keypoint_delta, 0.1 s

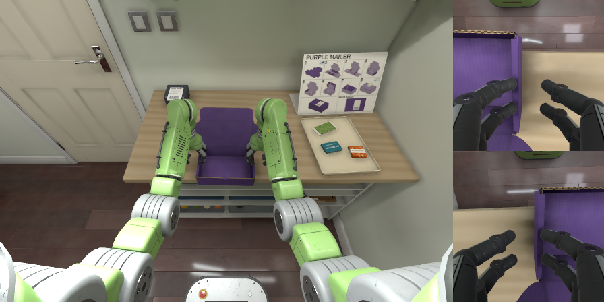R 129 664 463, -2 100 1, -100 -2 1, 31, tips 18 -24 147, 18 24 146, -18 24 147, -18 -24 146. L -134 676 475, 2 100 1, -100 2 2, 31, tips 18 24 146, 18 -23 147, -18 -23 147, -18 24 146. Base. Head 0 53. Camera 759, 0 80 60, 100 0 0

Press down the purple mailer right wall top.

R501513502505499499496499499t500499500i500500500m500500500r500500500 L501513500489500499502502499t500500500i500493503m500493502r500500500 B500500500
